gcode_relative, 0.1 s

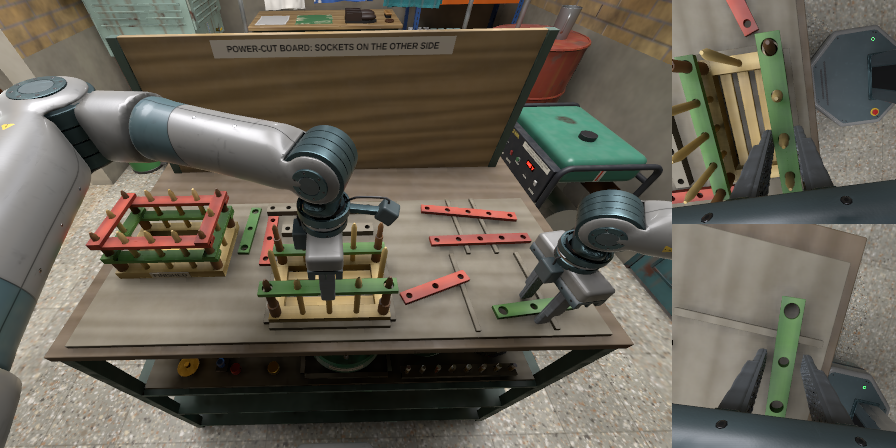R 431 -431 32, 1 -8 -100, -100 -8 0, 46. L 426 -3 140, 0 0 -100, -100 0 0, 28. Base. Camera 149 -18 594, 68 0 -73, -2 -100 -1

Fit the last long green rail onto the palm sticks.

T2 G91 G1 X0.0 Y0.0 Z-1.0 A0.0 B0.0 C0.0 S0.4
